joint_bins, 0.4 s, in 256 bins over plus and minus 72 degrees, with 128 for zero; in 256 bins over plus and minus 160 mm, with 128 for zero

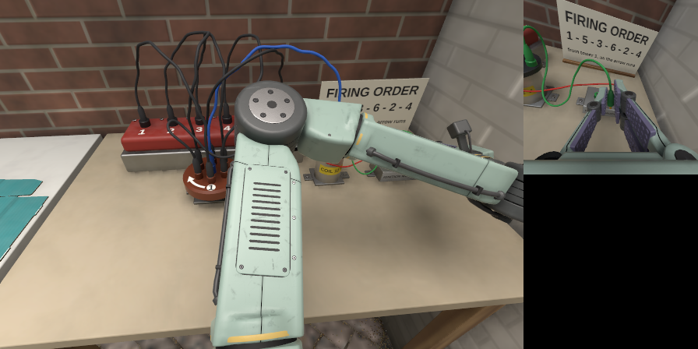R joints -9 113 93 114 -44 -99 57, 741 -329 974, 93 4 -36, 14 -96 25, 10. Torso joints 568. Base. Camera 241 5 1307, 76 4 -65, 6 -100 0

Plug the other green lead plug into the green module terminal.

126 122 147 129 166 127 143 0 127 128 128 128
